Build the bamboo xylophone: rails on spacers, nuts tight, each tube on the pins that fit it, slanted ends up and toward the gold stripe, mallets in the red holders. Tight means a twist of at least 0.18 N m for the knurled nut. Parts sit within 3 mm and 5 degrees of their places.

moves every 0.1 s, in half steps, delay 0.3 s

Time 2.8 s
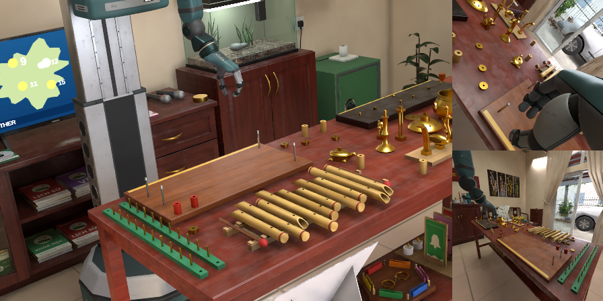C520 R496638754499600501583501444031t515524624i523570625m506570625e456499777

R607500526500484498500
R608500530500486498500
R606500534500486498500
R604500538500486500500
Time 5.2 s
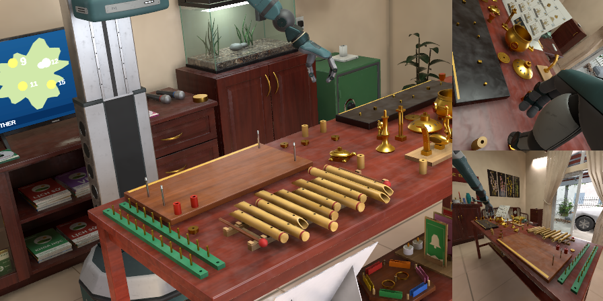C520 R568643781500600500597500475033t515523624i523571625m506571625e473535801

R500540500e500540500
R500544500e500544500
R500544500e500544500
R498544500e500544500
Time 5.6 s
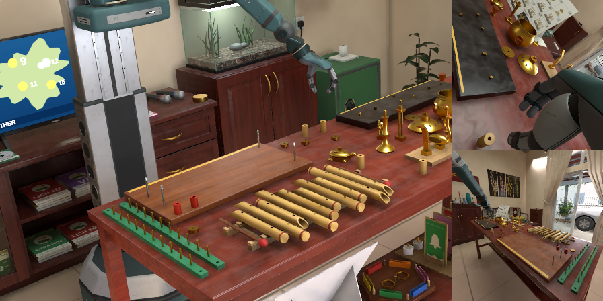C520 R568652781500600500597500475033t515523624i523571625m506571625e473542801

R500538500e500538500
R500536500e500538500
R500536500e500536500
R500536500e500536500
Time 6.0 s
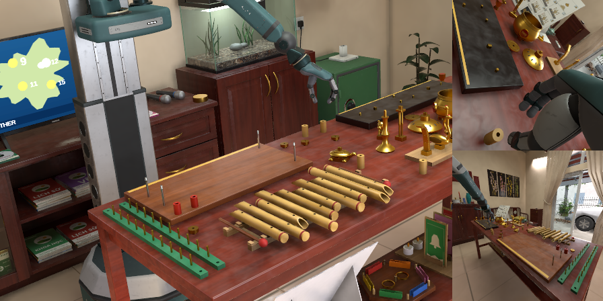C520 R568661781500600500597500475033t515523624i523571625m506571625e473553801

R498536500e500536498
R498530498e500530498
R500526498e500526500
R500518500e502518498
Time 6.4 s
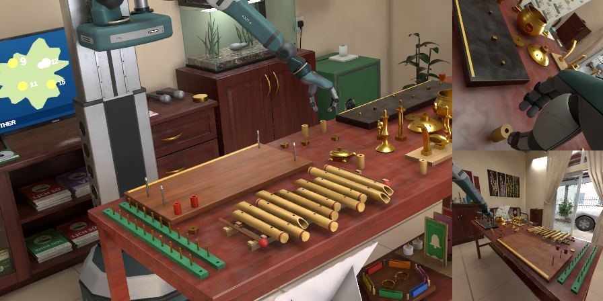C520 R568669781500600500597500476033t515523624i523571625m506571625e473561801

Re502506500
Re502498500
hold
hold
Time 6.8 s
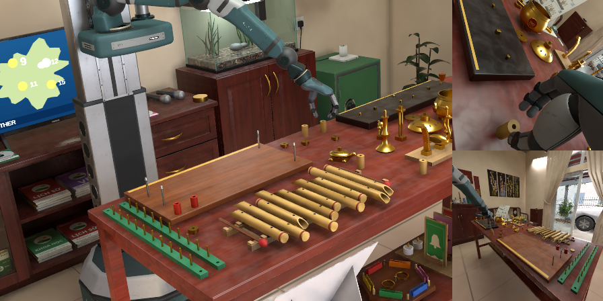C520 R568673781500600500597500475033t515523624i523571625m506571625e473564801

hold
R498510500
R498522498
R498538498
R498544498
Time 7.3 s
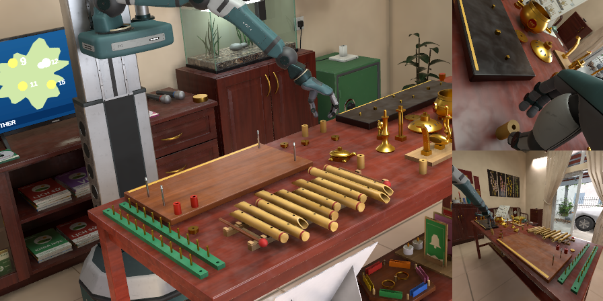C520 R568673781500600500597500475033t515523624i523571625m506571625e473565801

R498540500
R498530500
hold
R500506498
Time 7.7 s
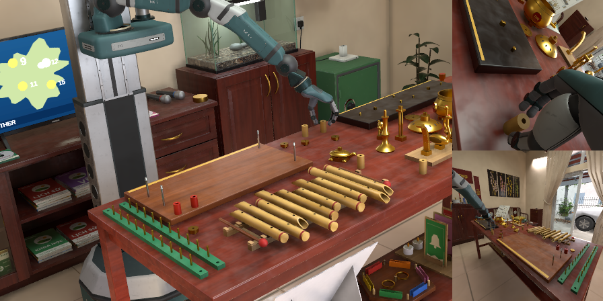C520 R567680781500600500597500475033t515523624i523571625m506571625e472571801

hold
Rt500505500i500496500m500496500
hold
Ri500495500m500496500
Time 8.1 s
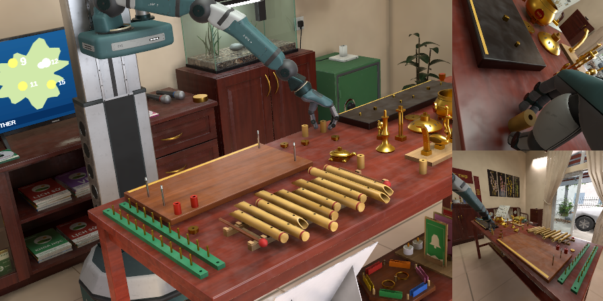C520 R567683781500600500597500475033t515523624i523571625m506571625e472576801

Rt500504500i500495500m500496500
Ri500495500m500496500
Rt500504500i500495500m500496500
Rt500504500i500495500m500496500
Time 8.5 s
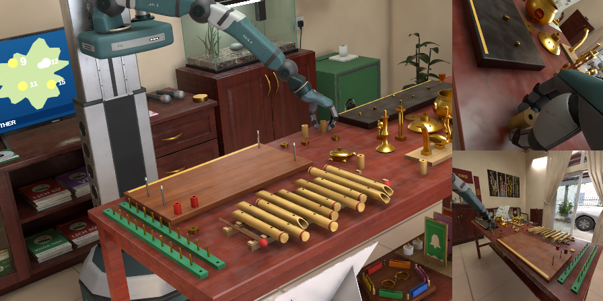C520 R567683781500600500597500475023t515528624i523565625m506566625e472575801

Rt500499500i501500500m500496500
Ri500501500m500496500
Rm500496500
Rm500495500
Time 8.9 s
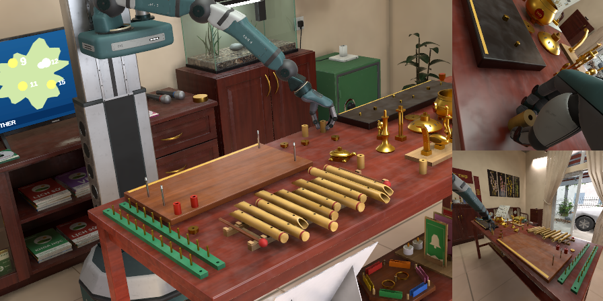C520 R567683781500600500597500475017t515530625i524562626m506561625e472575801

Rm500495500
Rt500504499i500498499m500500499
Rt500508498i500496499m500500499
hold
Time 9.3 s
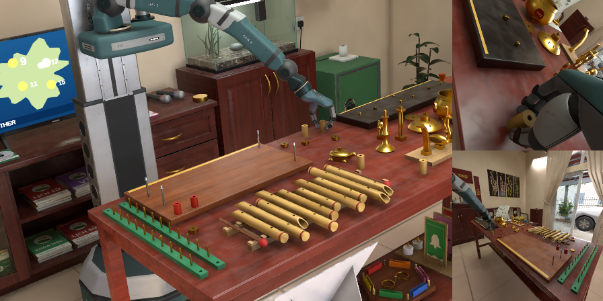C520 R567683781500600500597500475017t515528624i524563626m506557626e472575801

Rm500498499
Rt501506499i499496499m500496499
Rt501508498m500496498
hold
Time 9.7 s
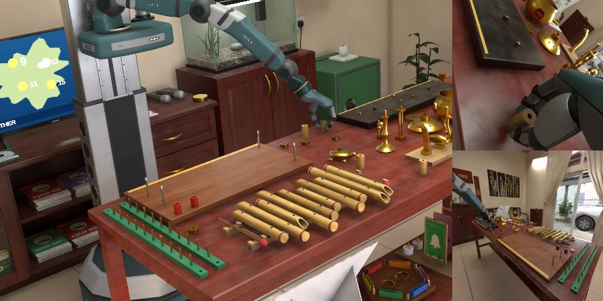C520 R567683781500600500597500475014t515531624i524562625m506558625e472575801

R500498500i499495498m500496498
R500490500
R500476500
R500454500
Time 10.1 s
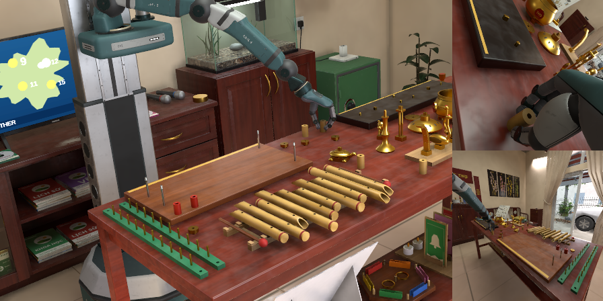C520 R567683781500600500597500475013t515531624i524561625m506557625e472575801

R498434498
R489414489500502500500
R477406477500504500500
R456422455500508500500
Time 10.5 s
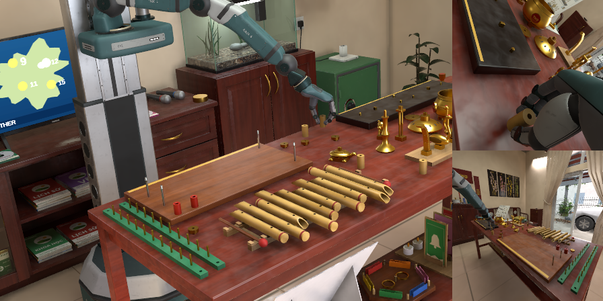C520 R567675781500600500597500475013t515531624i524561625m506557625e473566801

R435446438500512502500t501510498i499494499m500495498
R422474428500516502500t501512497
R416490425500516502500
R412498427500516502500t501510497
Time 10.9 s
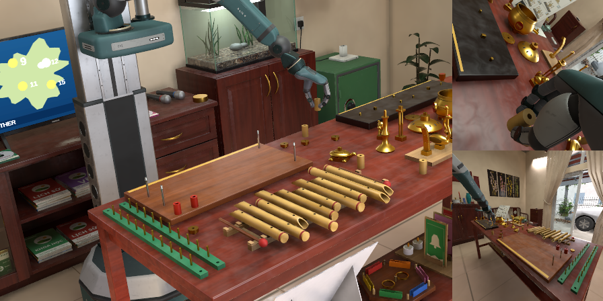C520 R561660774501600500596499471013t515531624i524561625m506557625e471550799

R410498429500518500500t501508498i499495498m499496498
R406498431500518500500
R404498434500518502500
R401498440500518502500t501509498
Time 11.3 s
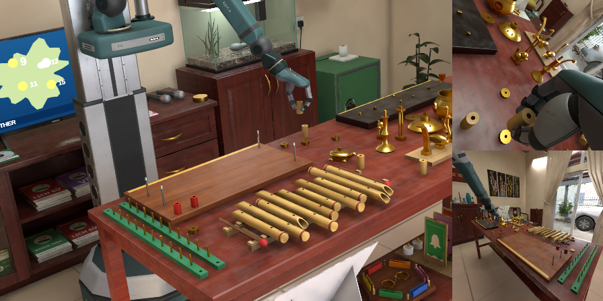C520 R544658760500600500592500461013t515531624i524561626m507557625e465538791

R403498444500518502500t501510497i499494498
R411498453500516502500t502512497m500495498
R424500464500512502500t501510497m500496498
R447500475500508500500t501509498i499495499m500497499
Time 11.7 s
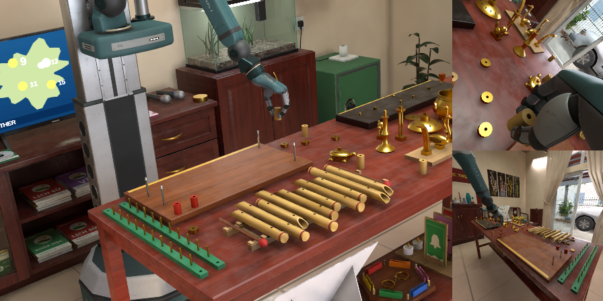C520 R522657746500600500585500448013t515531624i524561625m506557625e457529781

R467500484500506500500t501508498
R484500491
R494500496
hold
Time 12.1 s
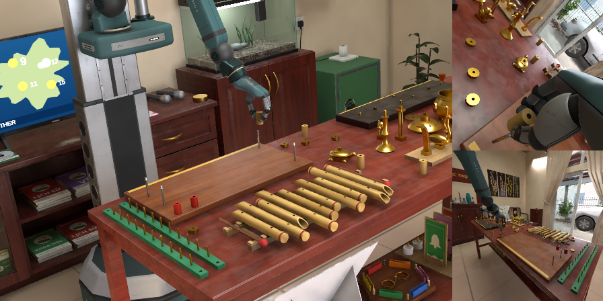C520 R511657741500600500581500442013t515531624i524561626m506557625e452526777

hold
R498506498
R498512496
R498518498
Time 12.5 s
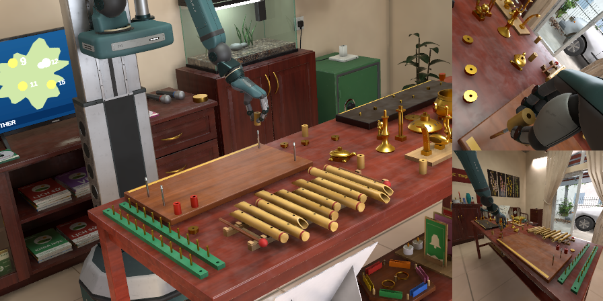C520 R510657740500600500581500442013t515531624i524561626m506557625e452526777

R498516498
R498510500500500500500
hold
hold
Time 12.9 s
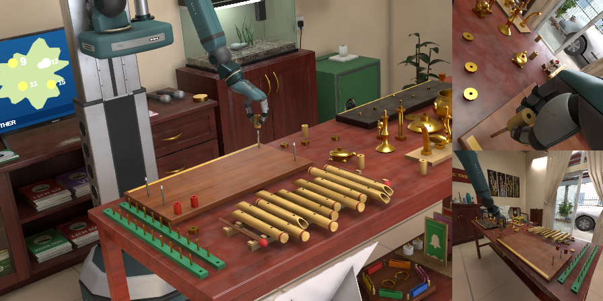C520 R510660740500600500581500442013t515531624i524561626m506557625e453528776

R500508500
R500520500
R500534500
R500546500
R498556500
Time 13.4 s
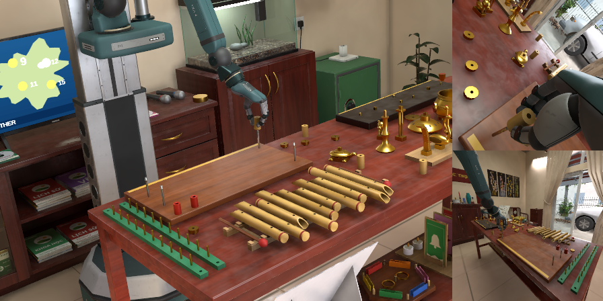C520 R509662740500600500581500441013t515531624i524561626m506557625e453530776

R498560500500502500500
R498550500
R500534500
R500516500500500500500
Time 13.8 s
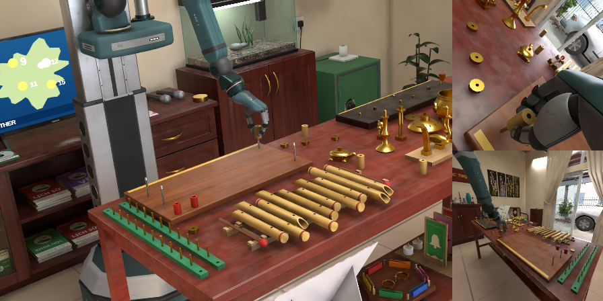C520 R509670740500600500581500441013t515531624i524561626m506557625e455537774

hold
hold
Rt501506498i500496498m500498499
Rt500502500i500499500m500499500
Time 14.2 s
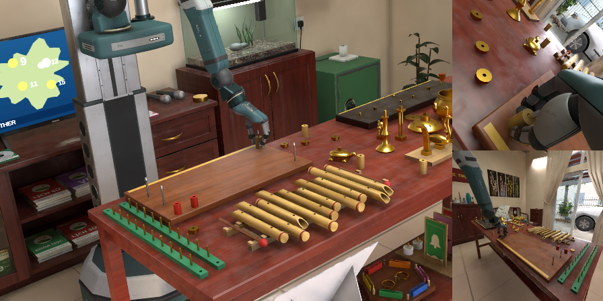C520 R509678740500600500581500441013t515531624i524561626m506557625e457544773

Rt500499500i500501500m500501500
Rt500497500i499503500m500503500
Rt500495500i500505500m500505500
Rt500492500i500509500m500513500
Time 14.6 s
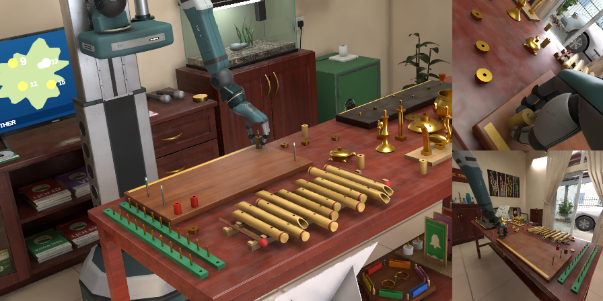C520 R509678740500600500581500441015t515530624i524562626m506558625e457544773

Rt500495500i500507500m500510500
Rt500498500i500504500
hold
hold
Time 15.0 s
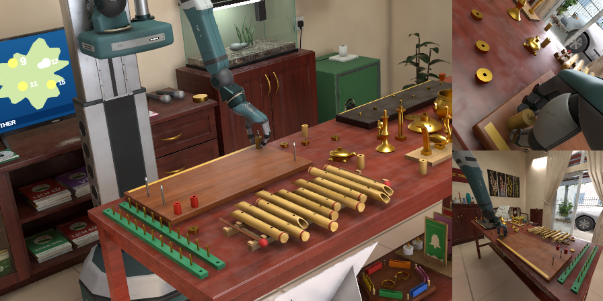C520 R509678740500600500581500441025t515525624i524567626m506564625e457544773

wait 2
R500490500
R500476500
R500454500
R502436502t500499500m500501500
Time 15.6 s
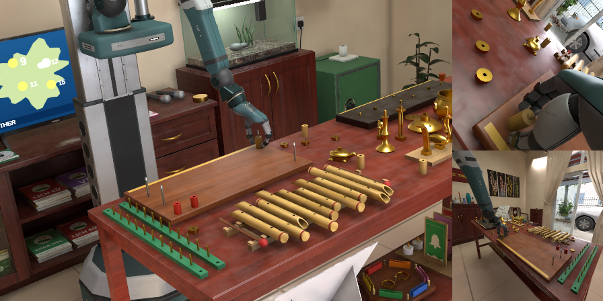C520 R509677740500600500581500441032t515523624i524571626m506570625e457543773

R519428511500496500500
R543436522500492500500
R568462540500486500500
R585486555500482500500
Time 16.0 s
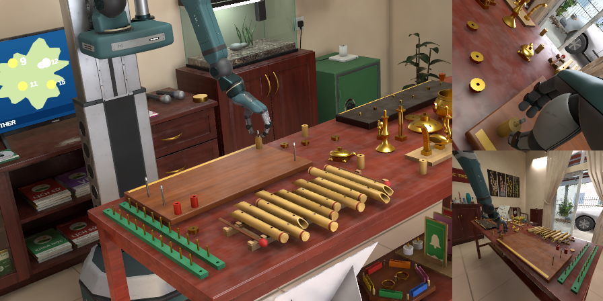C520 R510667740500600500581500441033t515523624i524571626m506571625e455536774

R592498565500480500500
R594500571500480500500
R590500575500480500500
R586500577500482498500
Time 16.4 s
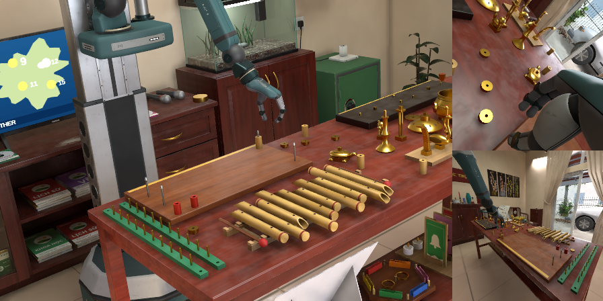C520 R524661749500600500587500450034t515522624i524571626m506571625e458532781

R582508581500482498500
R574518576500484498500
R549542555500488500500
R524558529
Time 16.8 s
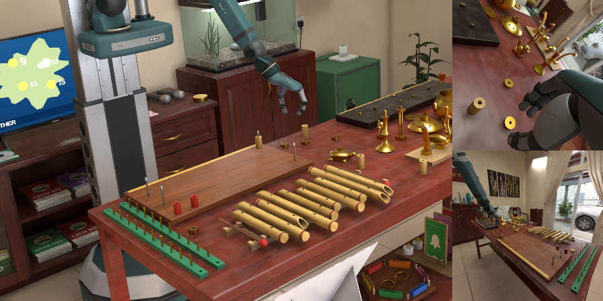C520 R542661764500600500593500462034t515522624i524571626m506571625e464537790

R507554512
R502534504500500498500
R500516502
hold
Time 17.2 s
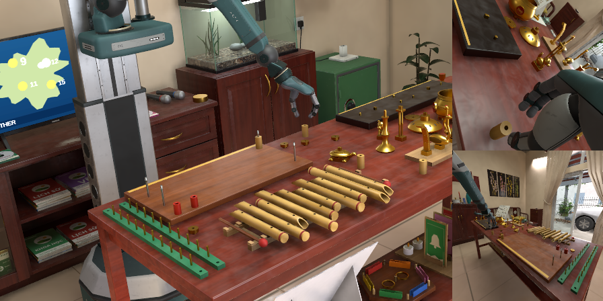C520 R551670773499600500595501469034t515522624i524571626m506571625e469547796

hold
hold
R498508498
R498520500
R498536500
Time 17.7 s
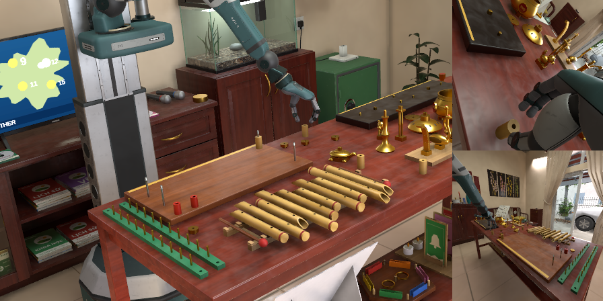C520 R551673774500600500595500469034t515522624i524571626m506571625e470551796

R498542500
R498538500
R498528500
R498516500
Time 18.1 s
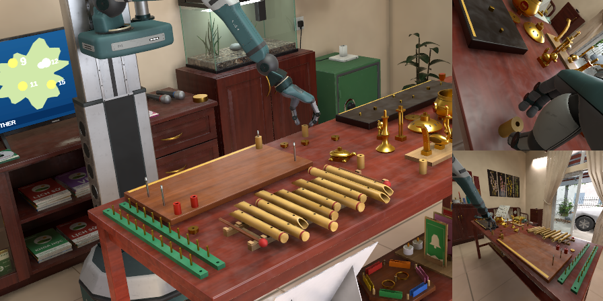C520 R551677774500600500595500469034t515522624i524571626m506571625e471555796

hold
hold
Rt500505500i500495500m500495500
hold
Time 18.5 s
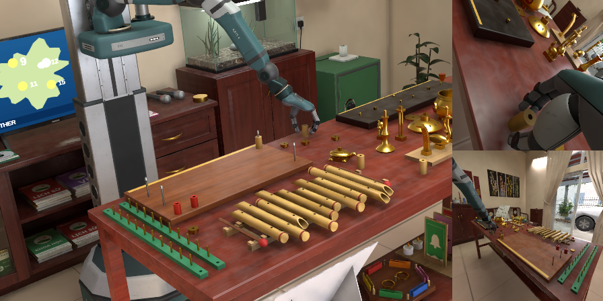C520 R551683774500600500595500469034t515522624i524571626m506571625e471561795

Rt500505500i500494500m500495500
Rt500504500i500494500m500495500
Rt500504500i500494500m500495500
Rt500504500i500494500m500495500
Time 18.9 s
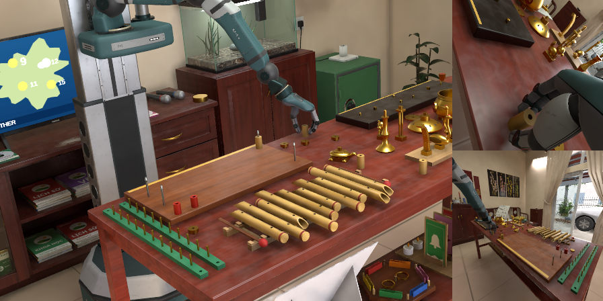C520 R551683774500600500595500469024t515527624i524566626m506566625e471560795

Rt500504500i500494500m500495500
Rt500499500i500499499m500495500
Rm500495500
Rt501506499i499495499m500499500
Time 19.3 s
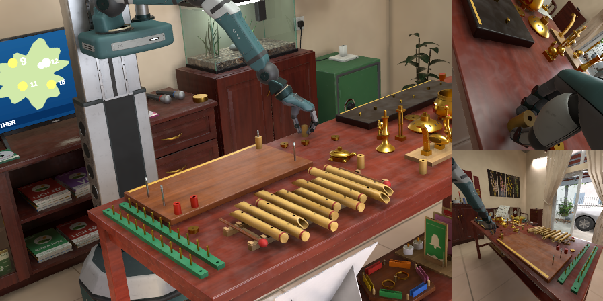C520 R551683774500600500595500469016t515529625i524561626m506561625e471560795

Rt501512497i499493499m500499498
hold
Rt501511497m500497498
Ri499493498
